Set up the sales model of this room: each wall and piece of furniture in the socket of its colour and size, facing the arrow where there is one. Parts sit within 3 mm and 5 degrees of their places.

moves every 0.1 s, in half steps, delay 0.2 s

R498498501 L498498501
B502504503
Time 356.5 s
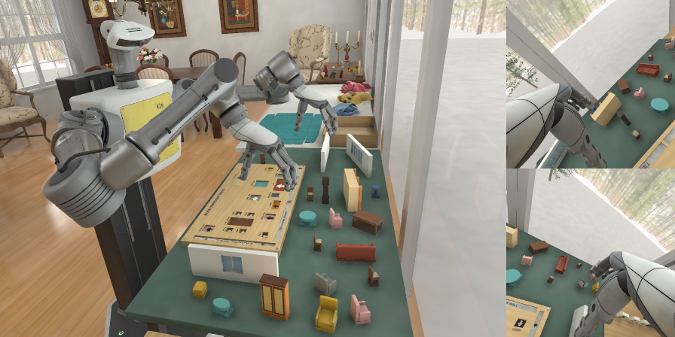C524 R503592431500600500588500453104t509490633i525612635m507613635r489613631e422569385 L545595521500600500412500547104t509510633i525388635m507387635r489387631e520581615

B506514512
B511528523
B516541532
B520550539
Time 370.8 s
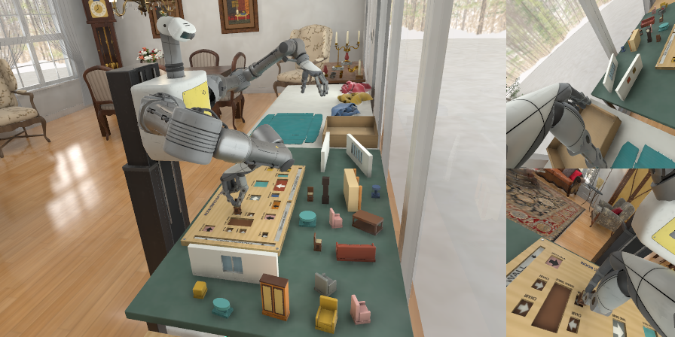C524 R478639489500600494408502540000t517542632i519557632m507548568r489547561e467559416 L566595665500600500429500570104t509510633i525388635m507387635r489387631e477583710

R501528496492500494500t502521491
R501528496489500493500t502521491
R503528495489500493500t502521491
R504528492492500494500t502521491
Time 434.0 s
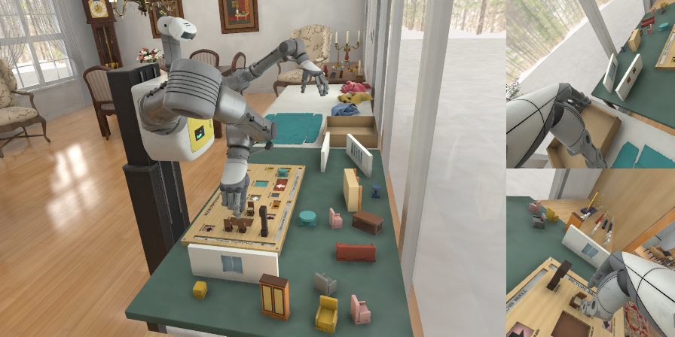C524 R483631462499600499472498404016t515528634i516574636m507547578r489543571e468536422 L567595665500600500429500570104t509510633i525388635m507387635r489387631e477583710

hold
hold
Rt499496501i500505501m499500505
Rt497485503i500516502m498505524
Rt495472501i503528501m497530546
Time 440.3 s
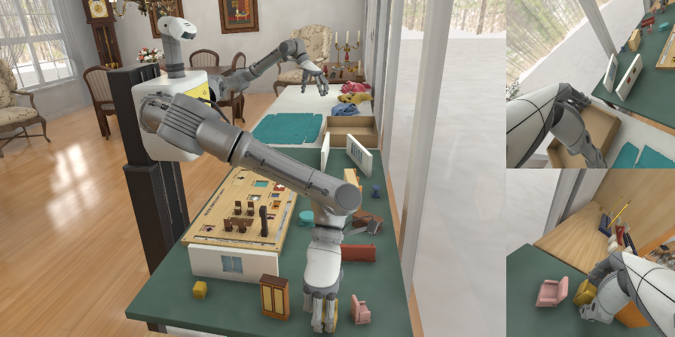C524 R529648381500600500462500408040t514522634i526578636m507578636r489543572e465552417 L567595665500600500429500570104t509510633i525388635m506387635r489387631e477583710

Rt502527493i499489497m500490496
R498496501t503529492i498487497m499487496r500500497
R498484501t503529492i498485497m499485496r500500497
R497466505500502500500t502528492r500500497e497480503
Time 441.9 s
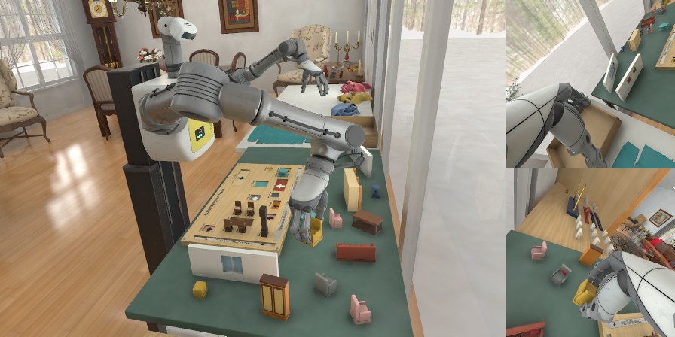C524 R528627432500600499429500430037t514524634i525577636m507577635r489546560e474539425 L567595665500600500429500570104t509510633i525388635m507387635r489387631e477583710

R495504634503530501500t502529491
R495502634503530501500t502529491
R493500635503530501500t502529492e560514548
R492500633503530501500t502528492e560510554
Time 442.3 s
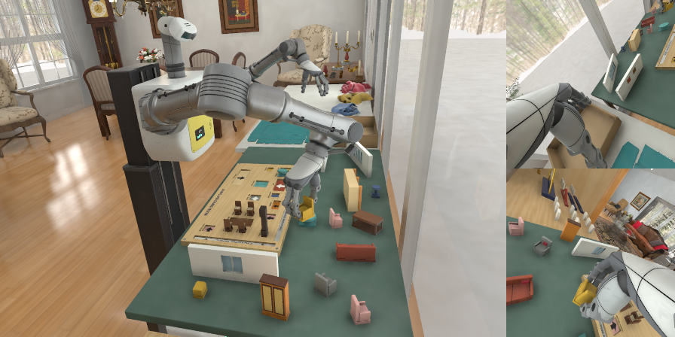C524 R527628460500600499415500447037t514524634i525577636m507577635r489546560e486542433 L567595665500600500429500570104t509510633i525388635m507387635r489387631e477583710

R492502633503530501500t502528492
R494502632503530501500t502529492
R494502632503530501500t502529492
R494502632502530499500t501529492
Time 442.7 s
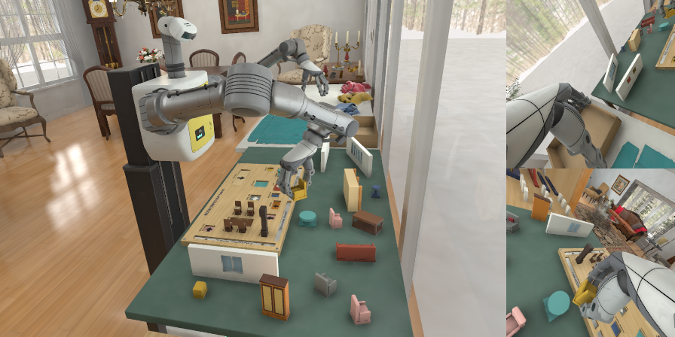C524 R526628488499600499406499466037t514524634i525577636m507577635r489546560e498544444 L567595665500600500429500570104t509510633i525388635m507387635r489387631e477583710

R492502633502530499500t501529492
R493502635504530499500t501529491i499486496e545518569
R493502635504532501500t501529491e542518573
R494500632504530501500t501529492e538520574
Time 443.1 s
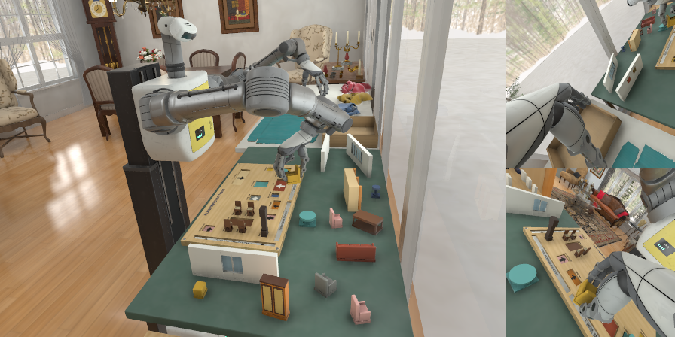C524 R525629516499600499401499487037t514524634i525577635m507577635r489546560e508548458 L567595665500600500429500570104t509510633i525388635m507387635r489387631e477583710

R492500633502530499500t501529492e535520577
R494500632502530499500t501529492e532522580
R492504626504530499500t501529491e527522577
R493510616504526499500t501529491
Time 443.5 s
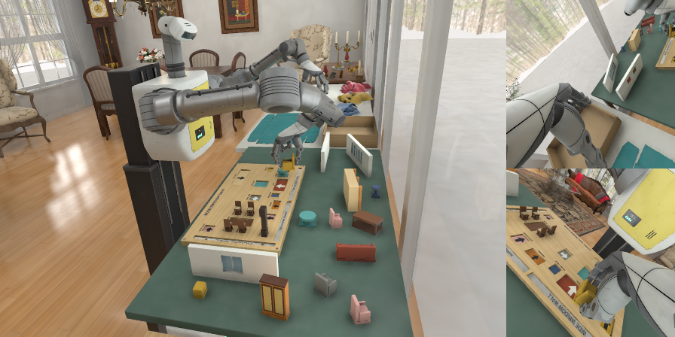C524 R524629544499600499400499509037t514524634i526577635m507577635r489546560e516551475 L567595665500600500429500570104t509510633i525388635m507387635r489387631e477583710

R495528590504520499500t501529491
R496548560504514499500t501529492
R496552533502510499500t501529492
R497542516t501529492
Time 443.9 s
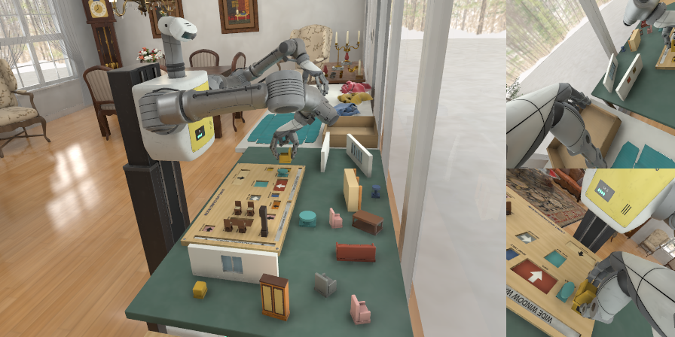C524 R524637564499600500403499525037t514524634i526577635m507577635r489546560e519557487 L567595665500600500429500570104t509510633i525388635m507387635r489387631e477583710

R497524505t501529491
Rt501529491
Rt501529491
R497498499502500499500t501529492
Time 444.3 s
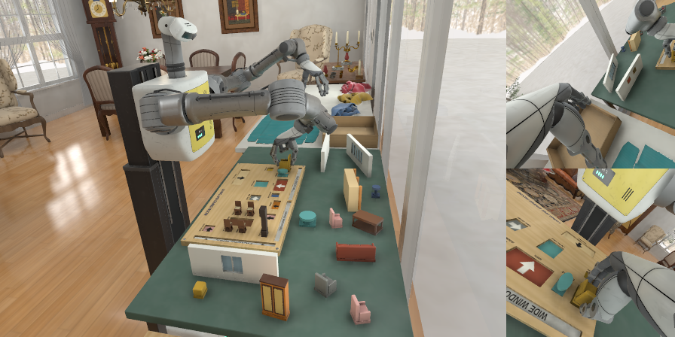C524 R524641565499600500403499526037t514524634i526577635m507577635r489546560e520561489 L567595665500600500429500570104t509510633i525388635m507387635r489387631e477583710

Rt501529492
R497502497502500499500t501529492
R495508497504500499500t501529492
R495510497t501529491
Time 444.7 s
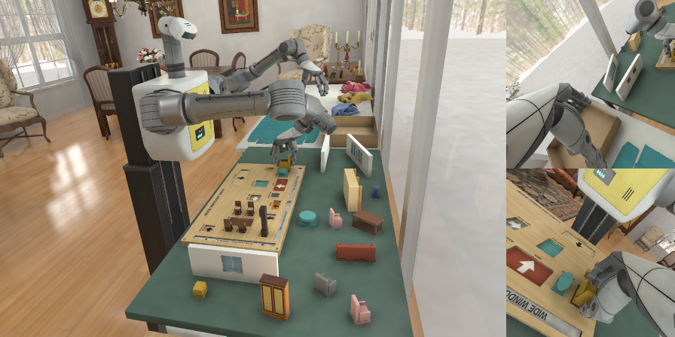C524 R523642565499600502403499526037t514524634i526577635m507577635r489546560e520562489 L567595665500600500429500570104t509510633i525388635m507387635r489387631e477583710

R497508497t501529491
R497508499t501529491i499487497
R497510499t501529492
R497506499t501529492
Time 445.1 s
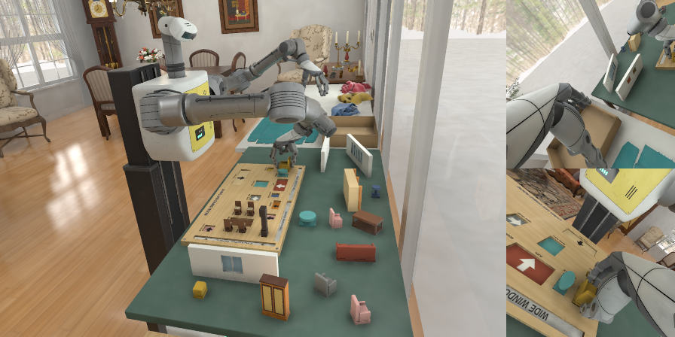C524 R523644565499600503403499526037t514524634i526577635m507577635r489546560e520563488 L567595665500600500429500570104t509510633i525388635m507387635r489387631e477583710

R497502499t501529492
Rt501529492
Rt501529492
Rt501528492m499487495
R497500499t500513497i499494499m499493498
Rt500499500i500500501m500500501
Ri500501500m500501500
hold
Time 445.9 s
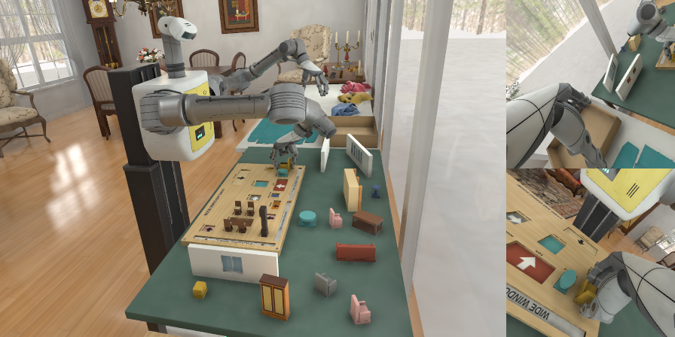C524 R523645565499600502403499526041t514521634i526578636m507578636r489546560e520564488 L567595665500600500429500570104t509510633i525388635m507387635r489387631e477583710

Rt500500499i500501499m500501499
R497498499t500499500i500501500m500501500
Rt499495500i500505500m500505500r500500501
Rt499495500i500506500m500505500r500498505
R497488499t500497500i499504500r500497507
R497472499i499501500r500498507
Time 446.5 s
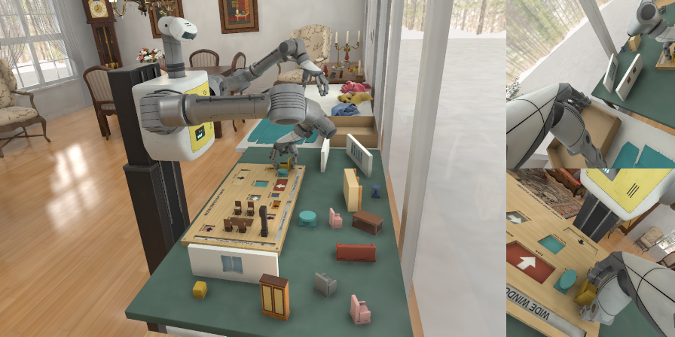C524 R523645565499600502403499526047t513518634i526582635m507582635r489546561e520564488 L567595665500600500429500570104t509510633i525388635m507387635r489387631e477583710

R497450499t500501500r500499506
R499428496502498499500r500500504
R511426488500488500500
R529442474500474500500
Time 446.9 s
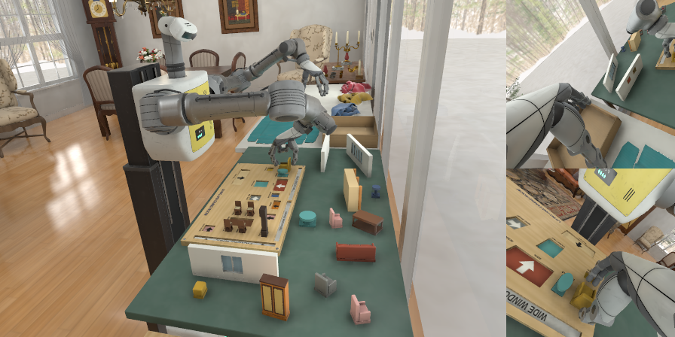C524 R523635565500600503403499526051t513517634i525584635m507584635r489543570e519558487 L567595665500600500429500570104t509510633i525388635m507387635r489387631e477583710

R552462458500458500500
R571476441498442501500
R582484434497432499500
R585488431497428499500
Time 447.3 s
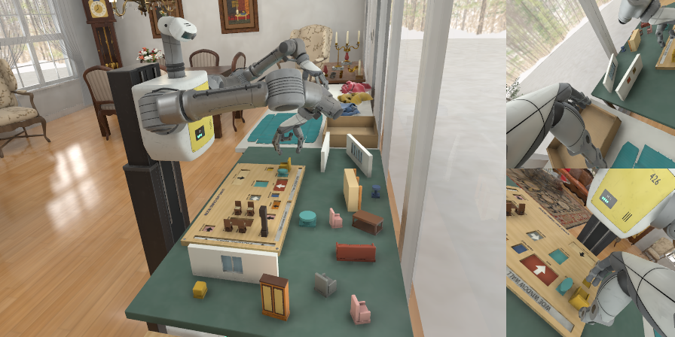C524 R531626559499600503400499503051t513517634i525584635m507584635r489543571e519553490 L567595665500600500429500570104t509510633i525388635m507387635r489387631e477583710

R585488431497428497500
R582488429497428497500
R584490429497426497500
R584490429497428497500e498478534
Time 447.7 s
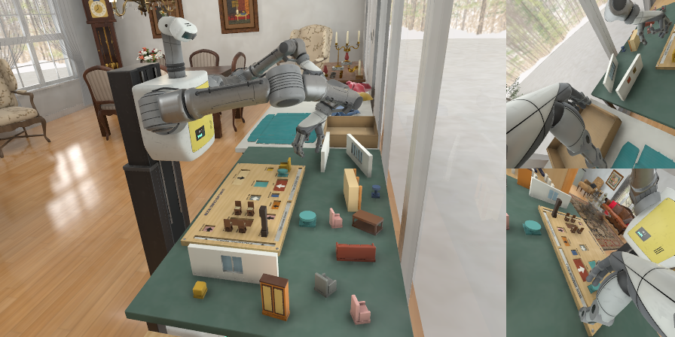C524 R552623542498600503415500447051t513517634i525584635m507584635r489543571e520551498 L567595665500600500429500570104t509510633i525388635m507387635r489387631e477583710

R587490430497428497500
R585490431497428497500
R582494429499428496500
R579500432498432494500
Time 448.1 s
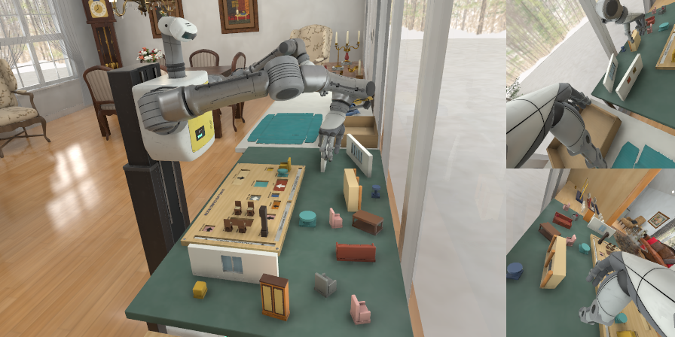C524 R568622530498600502448500415051t513517634i525584635m507584635r489543571e519547501 L567595665500600500429500570104t509510633i525388635m507387635r489387631e477583710

R569512440498440494500
R559528449499448496500
R553552456499454498500
R551572456499456496500
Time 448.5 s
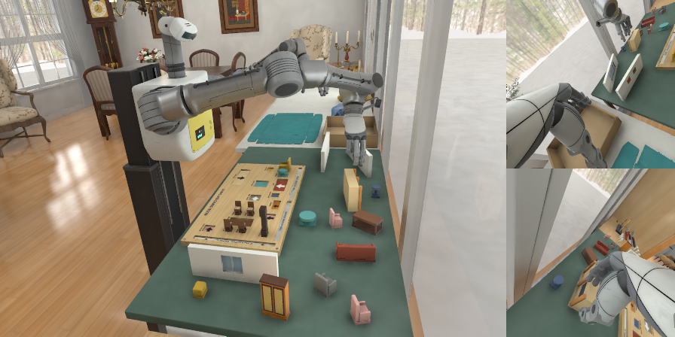C524 R586624516499600501495501400051t513517634i525584635m507584635r489543571e519546497 L567595665500600500429500570104t509510633i525388635m507387635r489387631e477583710

R543568463499464496500
R526550475499476498500
R510528486501486497500
R501512496
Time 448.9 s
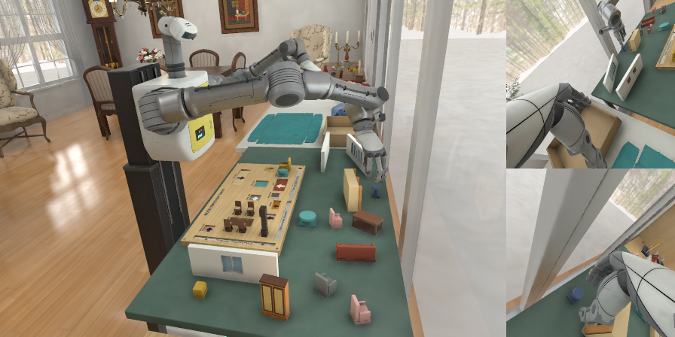C524 R595636509499600500519500402051t513517634i525584635m507584635r489543571e520554494 L567595665500600500429500570104t509510633i525388635m507387635r489387631e477583710

hold
hold
hold
hold
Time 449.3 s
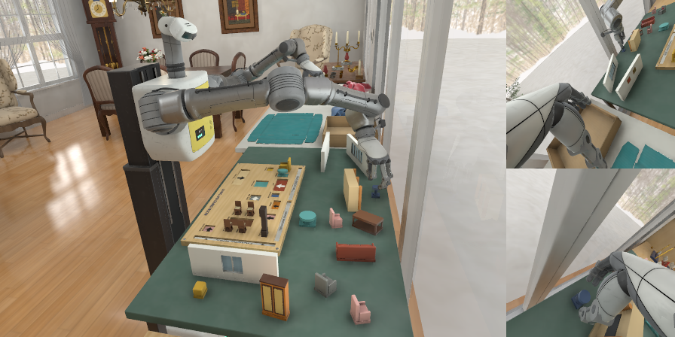C524 R596639508500600501523501403051t513517634i525584635m507584635r489543571e520554493 L567595665500600500429500570104t509510633i525388635m507387635r489387631e477583710

R497498497
hold
R497496497
hold
hold
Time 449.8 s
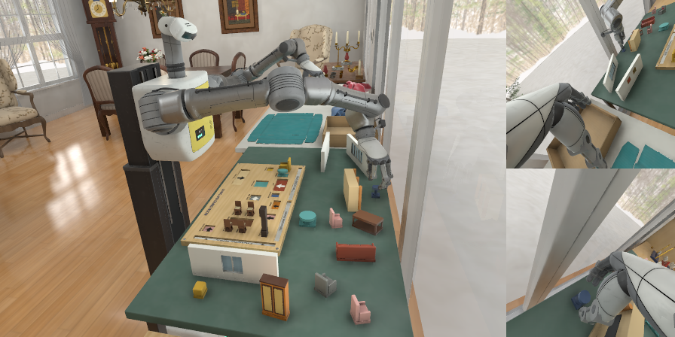C524 R596639508500600501523501403051t513517634i525584635m507584635r489543571e520554493 L567595665500600500429500570104t509510633i525388635m506387635r489387631e477583710

R496500499
R496508499t501503500i500497500m500496500
R495516497t500507500m500497500
R495520497t500501500i500499500m500499500
R496520499t500501500i500499500m500499500
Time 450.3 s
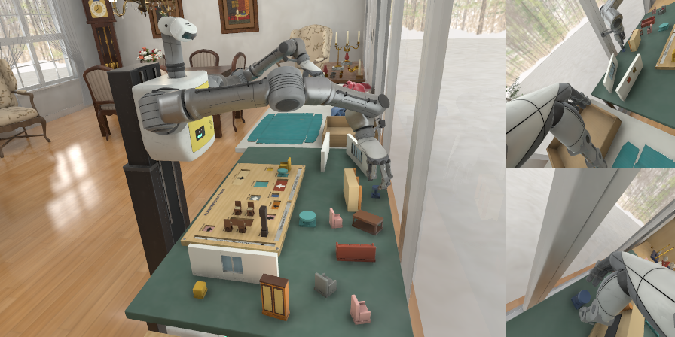C524 R595641508500600501523501403045t514520634i525582635m507582635r489543571e520555493 L567595665500600500429500570104t509510633i525388635m506387635r489387631e477583710

Rt500499500i500499500
R497502499
hold
hold
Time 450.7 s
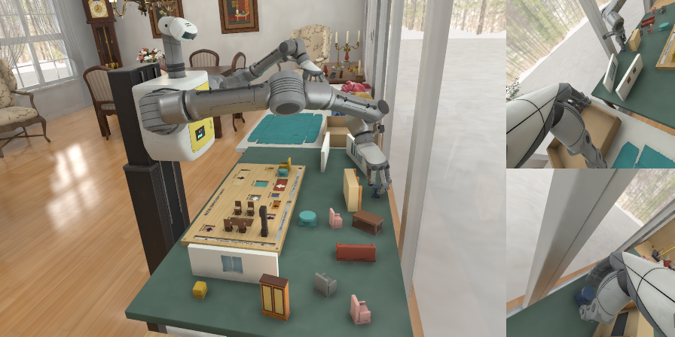C524 R595644508500600501523501403044t514521634i525581635m507581635r489543571e520557493 L567595665500600500429500570104t509510633i525388635m506387635r489387631e477583710

Rt500503500i500497500m500497500
Rt501504500i500495500m500495500
Rt501504500m500495500
Rt501504500i500495500m500495500
Rt501503500i500496500m500495500
Rt501503500i500496500m500495500
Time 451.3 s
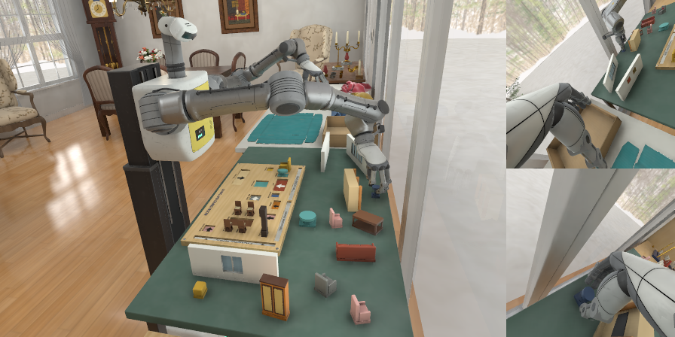C524 R595644508500600501523501403035t514525634i525576635m507576635r489543571e520557493 L567595665500600500429500570104t509510633i525388635m507387635r489387631e477583710

Rt501503500i500495500m500495500
Rt501504500m500495500
Ri500495500m500495500
Rt500501500i500495500m500498500
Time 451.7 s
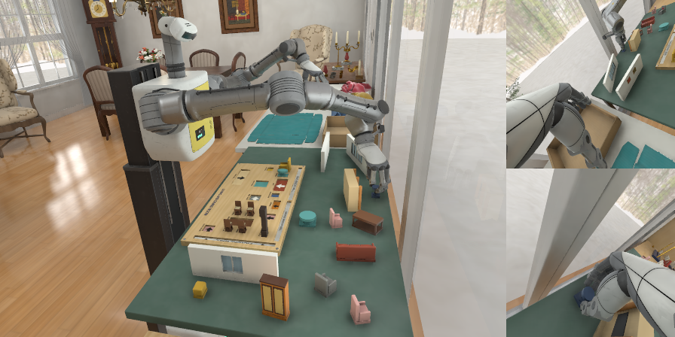C524 R595644508500600501523501403024t515529634i525570635m507569635r489543571e520557493 L567595665500600500429500570104t509510633i525388635m507387635r489387631e477583710

Rt500499500i500495500m500500499
Rt500506499i500498499m500497499
Rt502517496i499495498m499492497r500500498
Rt502518495i499495498r500500497
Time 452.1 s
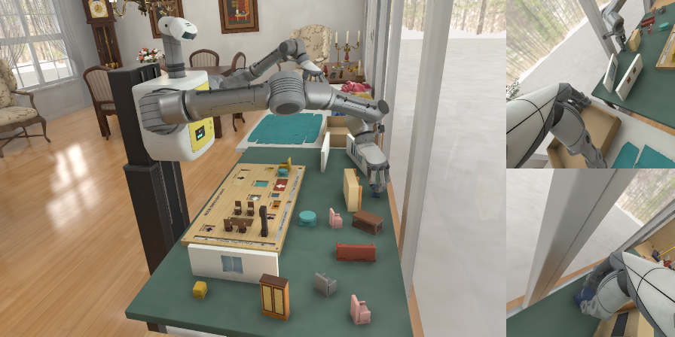C524 R595644508500600501523501403023t515528634i526566636m507567635r489543571e520557493 L567595665500600500429500570104t509510633i525388635m507387635r489387631e477583710

R496488499t502519494i498492497m499491496r500500497
R496472499t502519494i498491497m500490496r500500497
R487442498t501519495r500500497
R470410499t501519495i499490497m500489496r500500497
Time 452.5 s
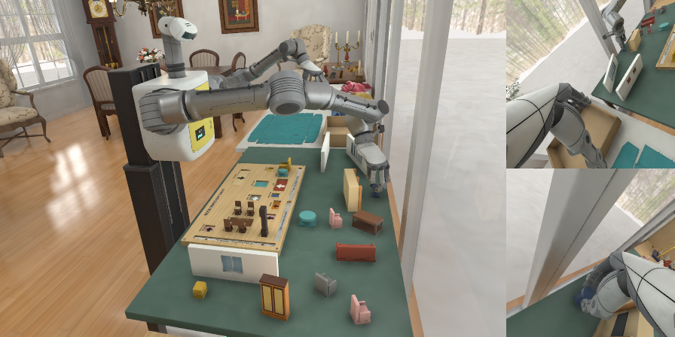C524 R595642508500600501523501403019t515532634i525567635m506567635r489543567e520555493 L567595665500600500429500570104t509510633i525388635m507387635r489387631e477583710

R458390501t501521493i499489496m500489495r500501497
R454386502t502524492i498488496m499487495r500501497
R446410503t502527490i497487495m499486493r500501497
R434448502t502526491m499486494
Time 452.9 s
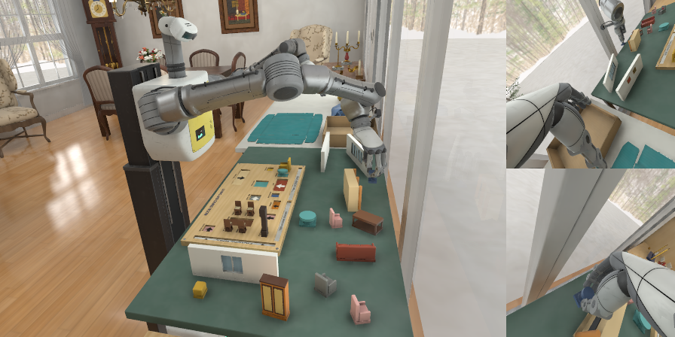C524 R588621508501600501523500403019t515531634i526566635m507566635r489544563e515538486 L567595665500600500429500570104t509510633i525388635m507387635r489387631e477583710

R413478503499498503500t502526491r500501498e474450473
R387494507t502526491e471450469
R368508509t502527490m500487494r500502499e473460469
R364526508t502527490e479474475
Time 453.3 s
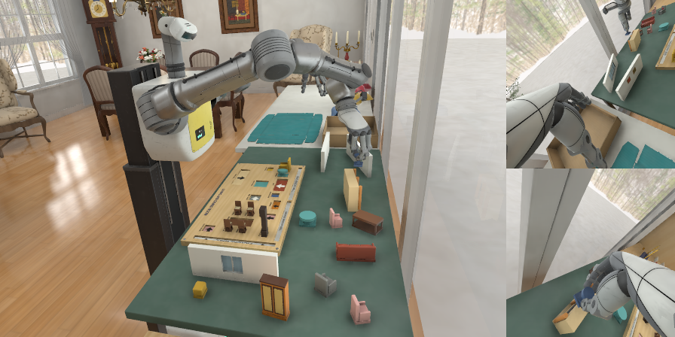C524 R574614509501600500524500403019t515531634i525566635m506566635r489545561e509525479 L567595665500600500429500570104t509510633i525388635m507387635r489387631e477583710

R366538507499500503500t502527490
R366542507t502526491
R366542507499498503500t501526491
R364544508t501526491
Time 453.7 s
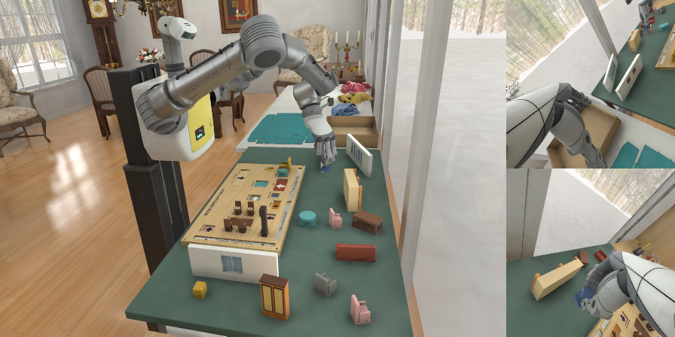C524 R546620511501600500525499403019t515532634i525567635m507566635r489547560e505521475 L567595665500600500429500570104t509510633i525388635m506387635r489387631e477583710

R370546506t501526490
R384552506t501526490e522526531
R413554505t501526490
R450548501499500503500t501526491
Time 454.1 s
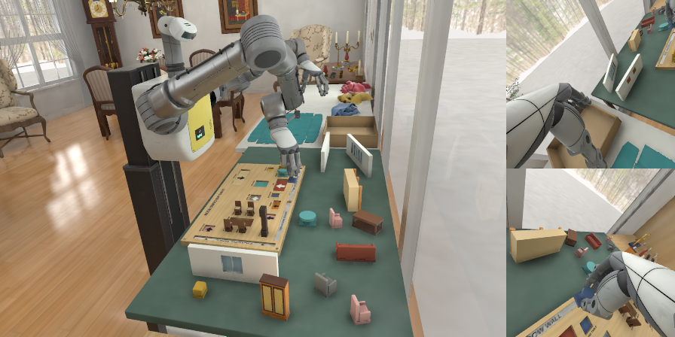C524 R516631513502600499526499403019t515531634i525567635m507566635r489547560e507523478 L567595665500600500429500570104t509510633i525388635m507387635r489387631e477583710

R479534500t501526491
Rt501526491
Rt501526491
R497500499t501526491
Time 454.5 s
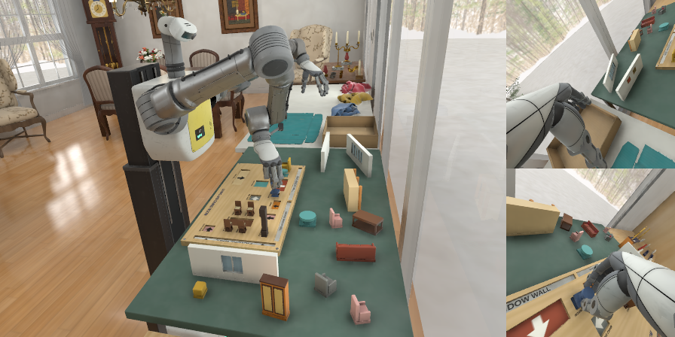C524 R510638514501600499526498403019t515531634i525567635m507566635r489547560e511529482 L567595665500600500429500570104t509510633i525388635m507387635r489387631e477583710

R497500499t501526491i499488496
Rt501526491
R497500499500498500500t501526491
R497502499501490502500t500526491
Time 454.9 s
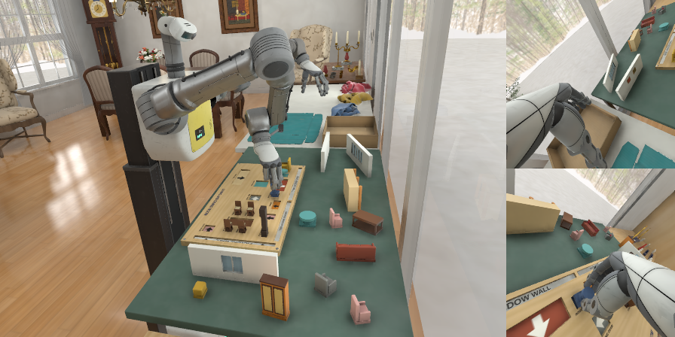C524 R510638514500600499526499403018t515532634i526566635m507566635r489547560e511529482 L567595665500600500429500570104t509510633i525388635m507387635r489387631e477583710

R499506498499484504500t500526491
R499508498499488503500t500526491
R498510501t500526491
R498510501t500526491
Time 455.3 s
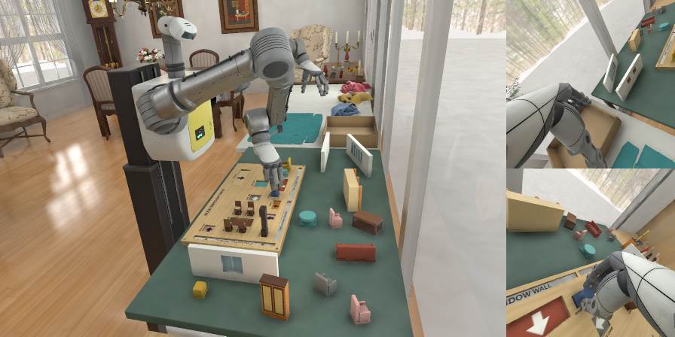C524 R510640514498600498534499406018t515532634i526566635m507566635r489547560e511529482 L567595665500600500429500570104t509510633i525388635m507387635r489387631e477583710

R497510499t500526491
Rt500526491
Rt500526491
Rt500526491
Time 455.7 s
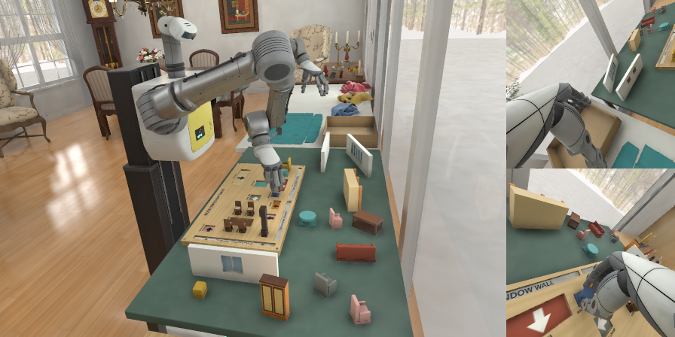C524 R510641514499600498534499406018t515532634i526566635m507566635r489547560e512531483 L567595665500600500429500570104t509510633i525388635m507387635r489387631e477583710

Rt500526491
R497500499t500526491i497488496
Rt500526491
Rt500526491
R497500499t500526491
Rt500526491
Rt500526491
Rt500526491
Rt500526491
Rt500525491
Rt500512497i499494499m500494498
Rt500499500i500501500m500499500
Rm500501500
R497502499
Rt500500499i500501500m500501500
Rt500499500i500501500m500501500
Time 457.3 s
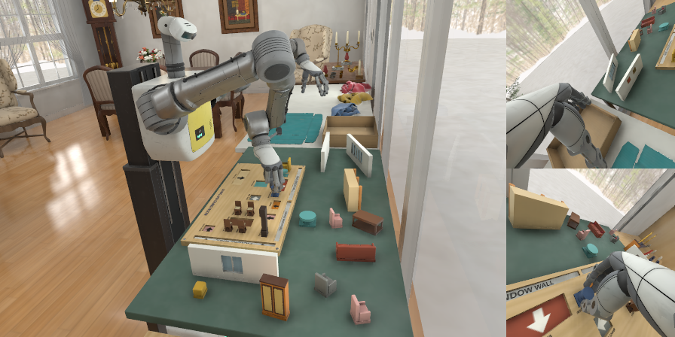C524 R510641514499600498534499406022t515529634i526568635m507567635r489547560e512531483 L567595665500600500429500570104t509510633i525388635m507387635r489387631e477583710

Rt499496500i500506500m500506500r500499501
Rt499492500i500509500m500511500r500498505
R497488499t499491500i500511500m500512500r500497507
R497470497t499495500r500498507
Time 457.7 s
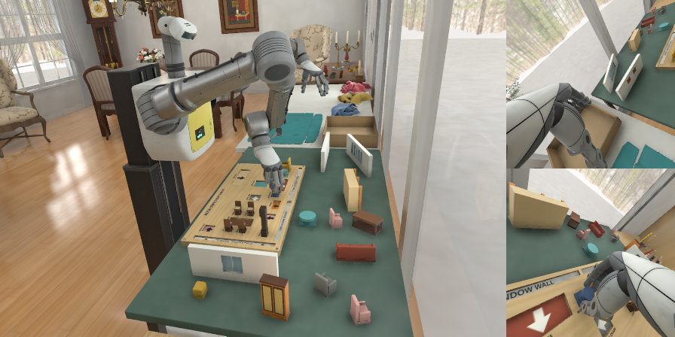C524 R510641514499600498534499406029t515527634i526572635m507571635r489546561e512531483 L567595665500600500429500570104t509510633i525388635m507387635r489387631e477583710

R501456485r500499506
R506452467500502500500
R515460436500504500500
R525476402502506499500r500500501
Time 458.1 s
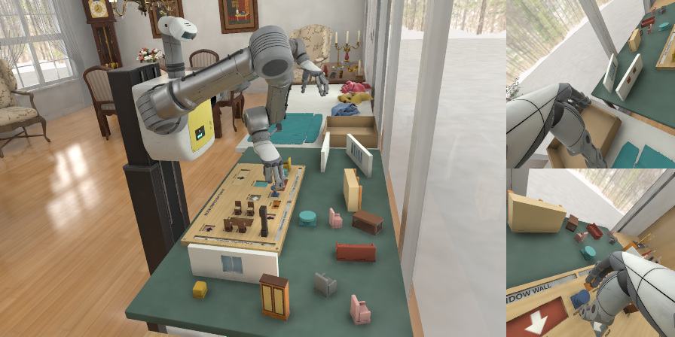C524 R510635512499600498534499406045t514520634i526581635m507581635r489543570e508524477 L567595665500600500429500570104t509510633i525388635m506387635r489387631e477583710

R532492378502506499500e438484392
R534498369500508500500
R534500369499508498500
R534500371499508498500
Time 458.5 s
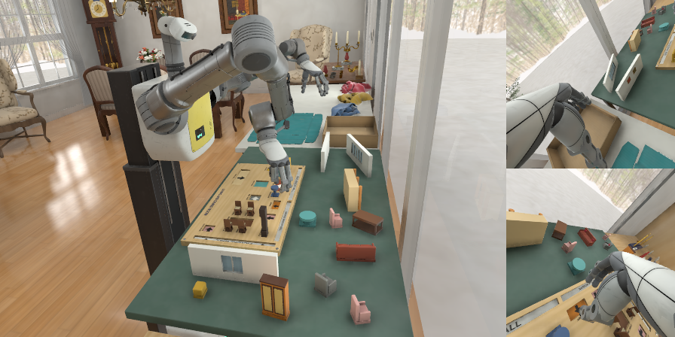C524 R516631491498600500530500405045t514520634i526581635m507581635r489543571e494520455 L567595665500600500429500570104t509510633i525388635m507387635r489387631e477583710

R535500369497508499500e434504425
R537500368497506499500e434520427
R537500366499506498500e434532427
R535500367499508498500
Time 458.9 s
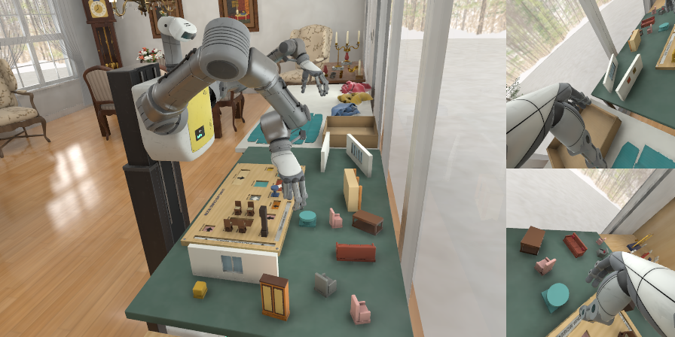C524 R524631463498600500524500403045t514520634i526581635m507581635r489543571e479522437 L567595665500600500429500570104t509510633i525388635m506387635r489387631e477583710

R535500367499508498500e451530453
R537500368499508498500e456540455
R537500368499508498500
R535502369499508496500
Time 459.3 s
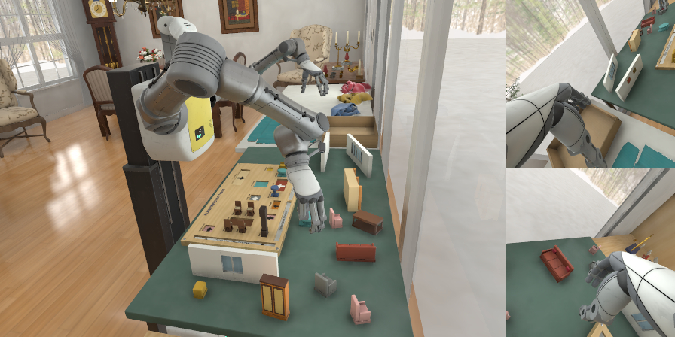C524 R532631435498600500519501402045t514520634i526581635m507581635r489543571e467529425 L567595665500600500429500570104t509510633i525388635m507387635r489387631e477583710

R535500369499508496500
R537500368499506496500
R537502373499506498500
R535508381497506499500
